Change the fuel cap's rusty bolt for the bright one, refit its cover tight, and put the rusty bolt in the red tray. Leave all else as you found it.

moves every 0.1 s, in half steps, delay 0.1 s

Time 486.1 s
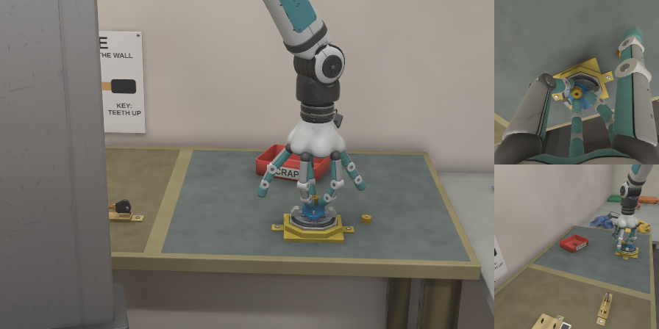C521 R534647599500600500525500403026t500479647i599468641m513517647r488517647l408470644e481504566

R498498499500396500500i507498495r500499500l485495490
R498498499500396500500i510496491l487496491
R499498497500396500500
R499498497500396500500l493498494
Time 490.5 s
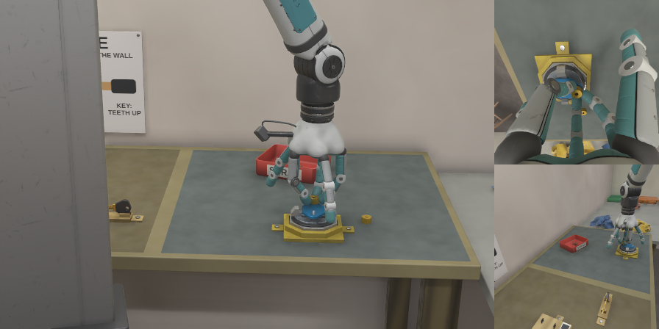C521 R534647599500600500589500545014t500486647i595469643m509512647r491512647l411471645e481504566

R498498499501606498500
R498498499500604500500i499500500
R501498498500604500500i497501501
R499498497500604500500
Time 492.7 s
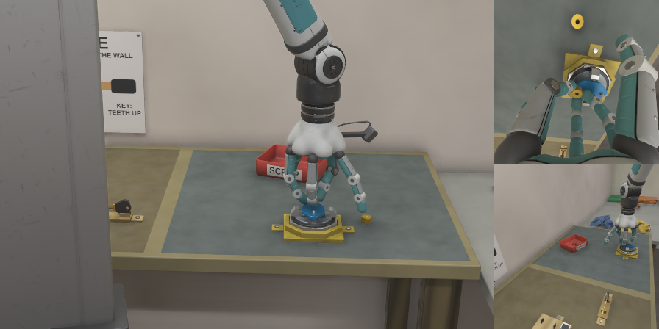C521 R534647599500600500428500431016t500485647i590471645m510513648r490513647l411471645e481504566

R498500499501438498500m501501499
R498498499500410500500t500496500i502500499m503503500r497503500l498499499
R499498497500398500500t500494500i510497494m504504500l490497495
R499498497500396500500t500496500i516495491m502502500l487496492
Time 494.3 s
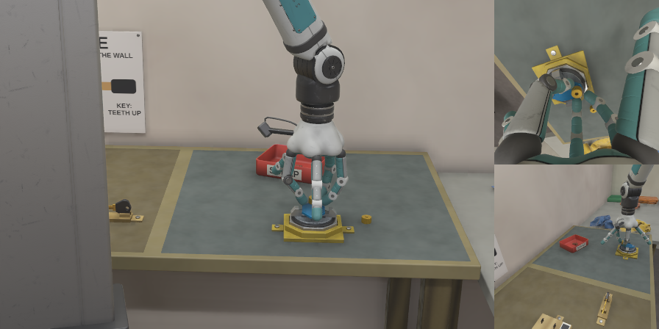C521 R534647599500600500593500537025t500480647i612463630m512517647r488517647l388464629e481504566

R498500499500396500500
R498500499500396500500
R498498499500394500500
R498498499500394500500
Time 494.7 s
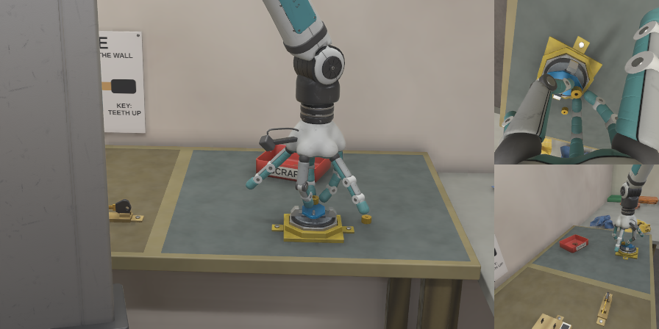C521 R534647599500600500540500592025t500480647i612463630m512517647r488517647l388464629e481504566

R498498499500396500500
R499498497500396500500
R499498497500396500500
R498498499500396500500
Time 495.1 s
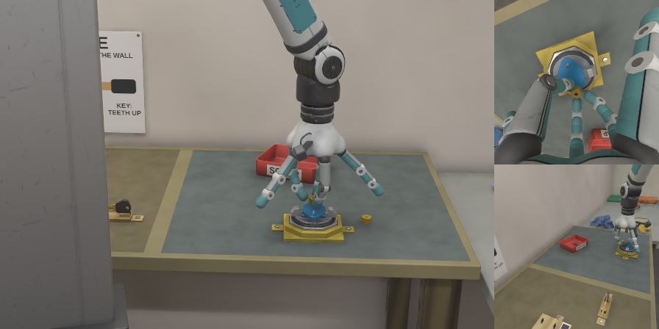C521 R534647599500600500463500593025t500480647i612463630m512517647r488517647l388464629e481504566

R498498499500396500500
R498498499501396498500
R498498499501396498500
R498498499500396500500
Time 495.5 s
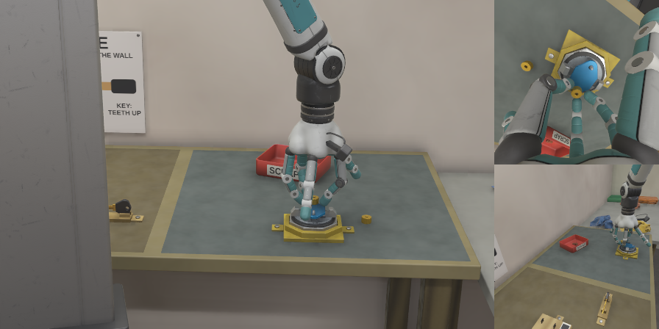C521 R534647599500600500408500540025t500480647i612463630m512517647r488517647l388464629e481504566

R498498499500396500500
R499498497500414500500t500503500m498497500r501498500
R499498497500456500500t500505500m497495500r503496500
R498498499500492500500t500505500m497495500r503496500
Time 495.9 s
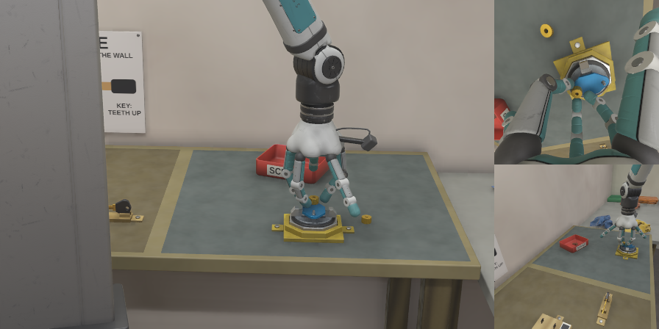C521 R534647599500600500405500469024t500480647i612463630m512517647r488517647l388464629e481504566

R498498499500512500500t500505500m496495500r503495500
R498498499500532500500t500501500m496495500r503495500
R498500499500566500500t500502499m498498499r501499499
R498500499500592500500t500505497m497497497r502497497l501500501
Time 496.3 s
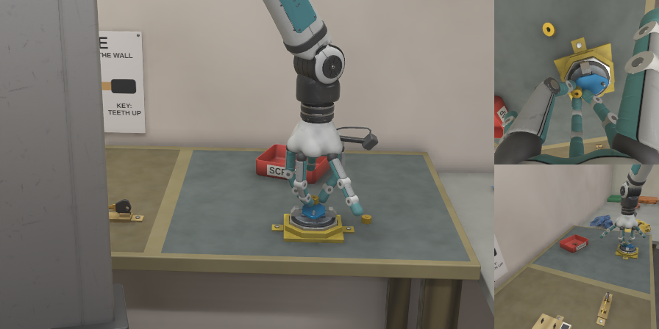C521 R534647599500600500403500475016t500484648i612463630m510512648r491513648l388464629e481504566

R500500500500604500500t500509495i497501503m495496495r503495496l504501504
R500500500501606498500t500511495i494502506m493494495r504493496l506502505
R498498499501604498500i493503506l506502505
R498498499500604500500t500509495i493503506r503492496l506502505
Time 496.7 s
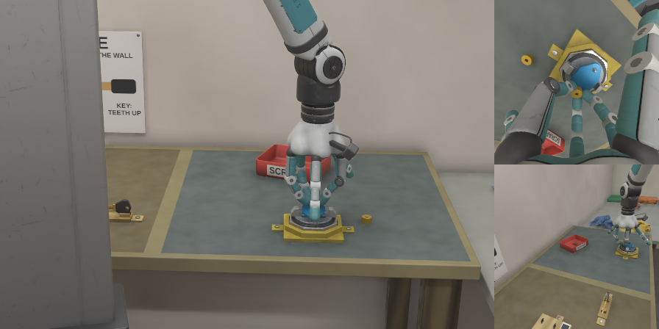C521 R534647599500600500411500546014t500485647i610464632m510512647r492513646l390464632e481504566

R498498499500604500500i494502505l506502505
R498498499500604500500i494502505l506502504
R498498499500604500500i494502504m494493495l506502504
R498498499500606500500i497501502l506502504
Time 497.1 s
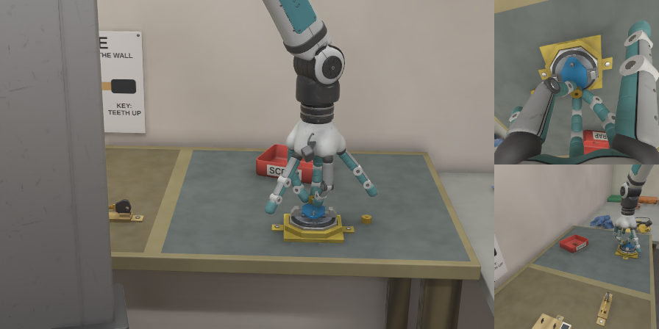C521 R534647599500600500469500595014t500485647i603467638m509512647r492513647l397467638e481504566

R498498499500606500500l507502504
R498498499500604500500i497501501l507502504
R499498497500604500500
R499498497500604500500i497501502r504493496l504501502
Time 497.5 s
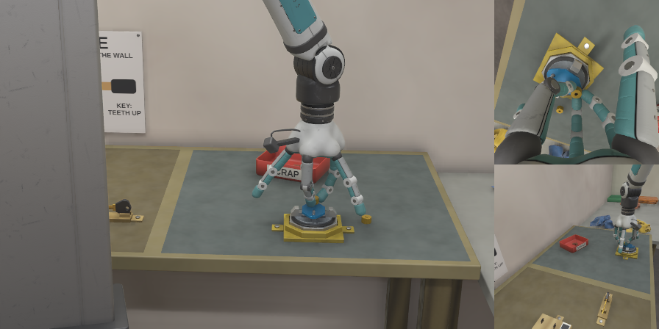C521 R534647599500600500545500589014t500485647i599468641m509512647r491512647l405469642e481504566

R498498499500604500500i495502503l504501502
R498498499500604500500
R498498499500604500500i497501501
R499498497500604500500i498500501
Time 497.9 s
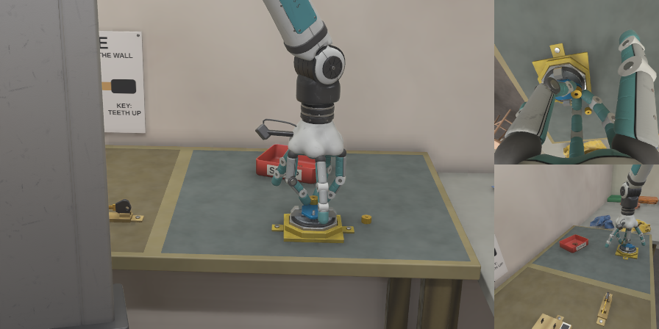C521 R534647599500600500595500532014t500485647i593470644m509512647r492513647l410470645e481504566

R499498497500604500500
R498498499500604500500i497501501
R498498499501606498500i498501501
R498500499501606498500
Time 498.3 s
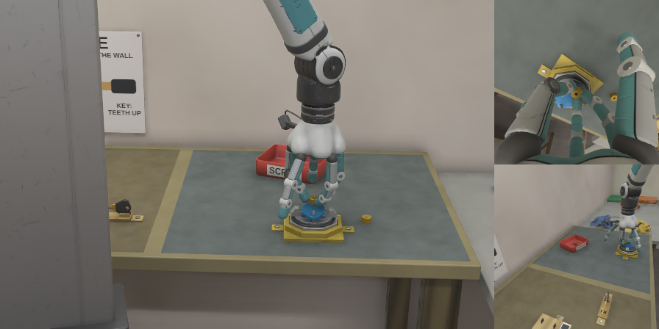C521 R534647599499600500590500456014t500485647i591470644m509512647r492513647l410471645e481504566

R498498499500604500500
R498500499500604500500
R498500499500604500500
R498500499500604500500
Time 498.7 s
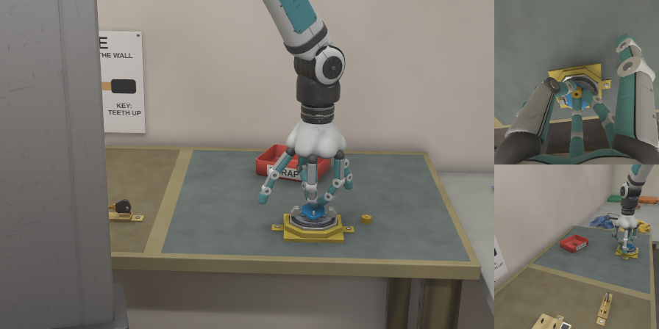C521 R534647599500600500533500405014t500485647i590471645m509511646r492513646l410471645e481504566

R498500499500604500500
R498500499500604500500
R498500499500604500500
R498500499500586500500i499500500m493495496r503492495
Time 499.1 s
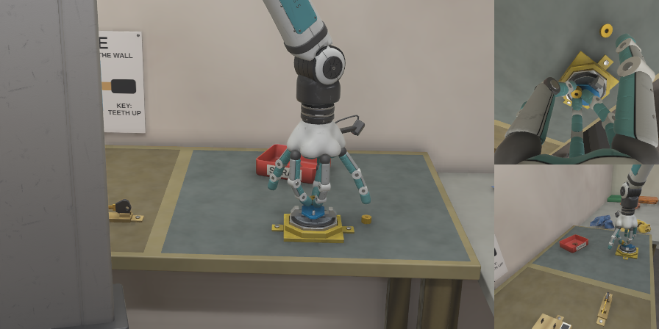C521 R534647599500600500457500410014t500485647i590471645m510511646r492513646l410471645e481504566

R498500499501544498500
R498500499501512498500
hold
hold
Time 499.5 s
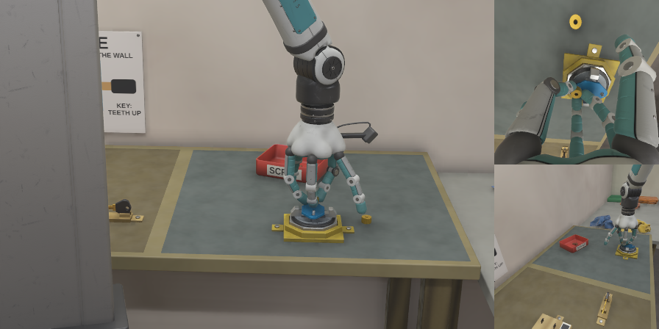C521 R534647599500600500426500433014t500485647i589471645m509511646r491512646l410471645e481504566

R498500499500498500500t500505497m497497498r502496498
R498500499500494500500t500501500m500499500r500499500
R497498501500488500500t500499500m501500500r500501500
R498498499502476501500m501501500
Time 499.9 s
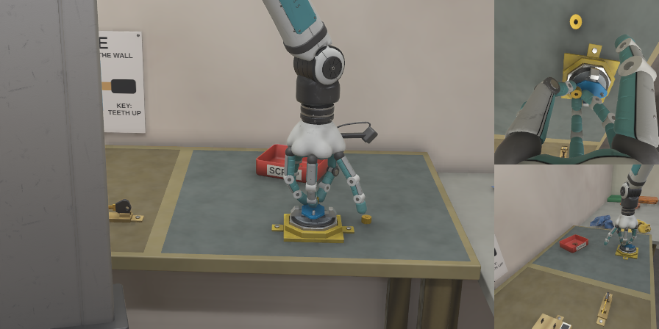C521 R534647599500600500427500432014t500485647i589471645m509512646r491512646l410471645e481504566

R498500499502444501500t500499500r499501500
R498500499500412500500m501501500r499501500
R498500499500398500500t500496499m503503500r498504500
R498498499500396500500m504503500r498504500
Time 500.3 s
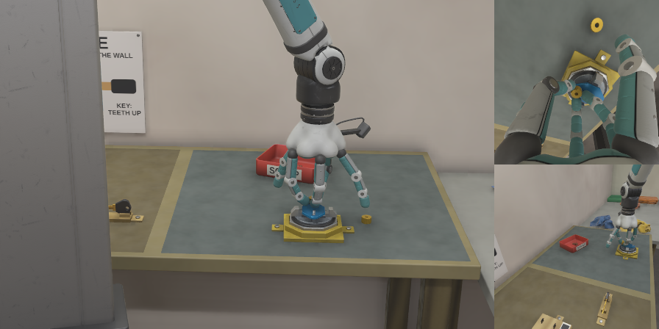C521 R534647599500600500459500409018t500483647i589471645m509513646r490513646l410471645e481504566

R500498500500396500500m504503500r497504500
R500498500500396500500t500499500i503499499r499502500l497499499
R498498499502396501500i512496493m500501500r500499500l487496493
R498498499502396501500i512496493r501499500
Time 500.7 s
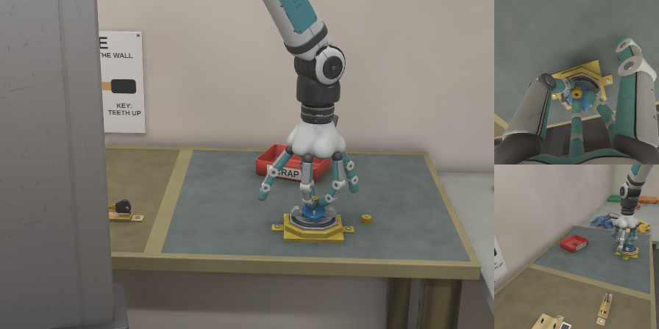C521 R534647599500600500535500406026t500479646i589471645m513516646r488517646l410470645e481504567

R499498497501396498500i510497494
R499498497501396498500i507498496l496499497
R498498499500396500500i506498496l496499497
R498498499500396500500i506498495l496499497
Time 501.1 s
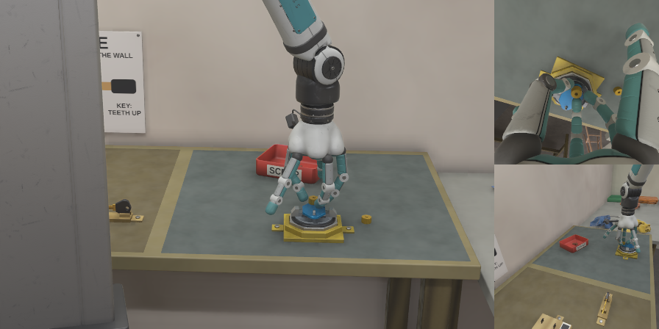C521 R534647599500600500591500458025t500480646i602467638m512517646r488516646l398467638e481504566

R498498499500396500500i506498494
R498498499500396500500i506498494l496499497
R498498499500396500500i505498496r499500500l496499497
R499498497500394500500i503499498l496499496
